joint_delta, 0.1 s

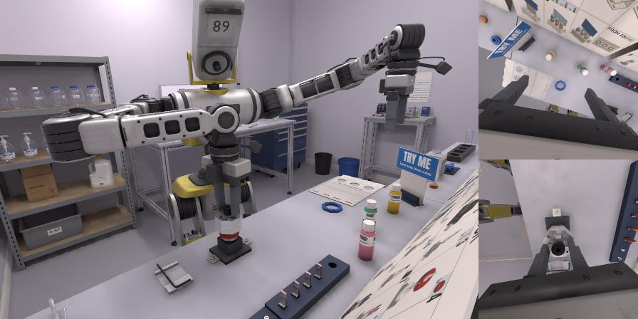R joints 88 41 -85 119 -90 93 -31, 368 -124 119, 0 0 -100, 95 33 0, 36. L joints 121 56 -102 85 -74 105 -131, 460 341 281, 0 0 -100, 34 -94 0, 110. Torso joints 424. Base. Camera 860 -354 394, -84 45 -28, 48 87 -4

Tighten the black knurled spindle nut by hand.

R496500505500499504201500 B500500500
